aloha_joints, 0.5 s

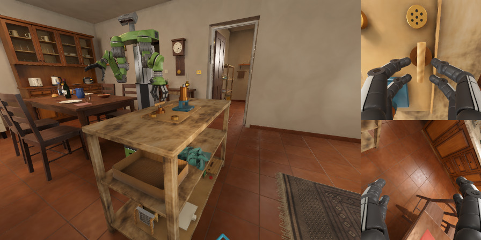R joints -25 -32 54 123 28 -127 94, 452 -104 1107, 70 0 -71, 59 -55 58, 126, tips 18 -74 147, 18 74 147, -18 74 147, -18 -74 147. L joints 48 37 41 13 36 -111 80, 467 633 931, 0 0 -100, 4 -100 0, 36, tips 18 26 147, 18 -26 146, -18 -26 147, -18 26 146. Torso joints 758. Base. Camera 1260 1237 1083, -83 -46 -30, -48 88 -2
[0.845, 0.650, 0.724, 0.223, 0.634, -1.944, 1.401, 0.29, 0.018, 0.026, 0.147, 0.018, -0.026, 0.146, -0.018, -0.026, 0.147, -0.018, 0.026, 0.146, -0.439, -0.557, 0.936, 2.142, 0.484, -2.222, 1.635, 1.00, 0.018, -0.074, 0.147, 0.018, 0.074, 0.147, -0.018, 0.074, 0.147, -0.018, -0.074, 0.147, 0.758, 0.000, 0.000, 0.000]

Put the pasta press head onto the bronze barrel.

[0.846, 0.678, 0.613, 0.236, 0.586, -1.848, 1.344, 0.29, 0.018, 0.026, 0.147, 0.018, -0.026, 0.146, -0.018, -0.026, 0.147, -0.018, 0.026, 0.146, -0.439, -0.558, 0.935, 2.143, 0.485, -2.222, 1.634, 1.00, 0.018, -0.074, 0.147, 0.018, 0.074, 0.147, -0.018, 0.074, 0.147, -0.018, -0.074, 0.147, 0.758, 0.000, 0.000, 0.000]
